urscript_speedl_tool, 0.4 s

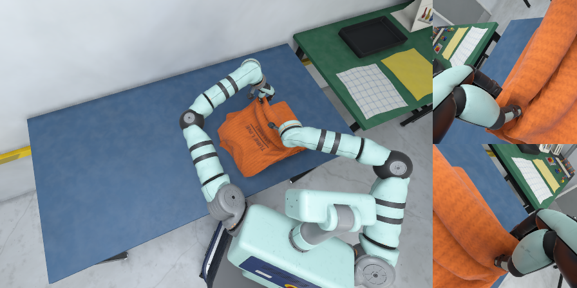R 351 829 398, -3 100 -2, 79 4 62, 4, tips 7 33 103, 14 48 105, 4 50 105. L 257 830 583, -4 100 0, -100 -4 -8, 1, tips 18 -34 103, 16 -49 106, 4 -46 104. Base. Camera 1821, 6 91 41, 100 -6 0

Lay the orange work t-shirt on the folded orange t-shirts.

speedl(in_tool([-0.015, 0.059, 0.052, 0.11, 0.00, 0.00]), a=5) # right
rq_move(255) # right
set_thumb([0.000, 0.000, 0.000]) # right
set_index([0.000, 0.000, 0.000]) # right
set_middle([0.000, 0.000, 0.000]) # right
speedl(in_tool([-0.020, -0.057, 0.048, -0.12, 0.01, 0.00]), a=5) # left
rq_move(255) # left
set_thumb([0.000, 0.000, 0.000]) # left
set_index([0.000, 0.000, 0.000]) # left
set_middle([0.000, 0.000, 0.000]) # left
set_base([0.000, 0.000, 0.000])
